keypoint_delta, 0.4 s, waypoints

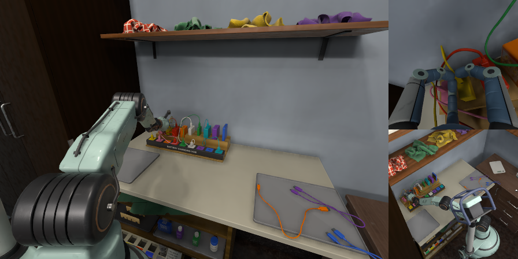R -173 445 1123, 29 36 89, 39 80 -45, 5, tips 0 -5 132, 13 5 132, -11 4 131. Base. Camera 551, 0 40 92, 100 0 0

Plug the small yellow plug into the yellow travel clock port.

R515492500469536491463528493t500505497i492499496m504500497 B500500500
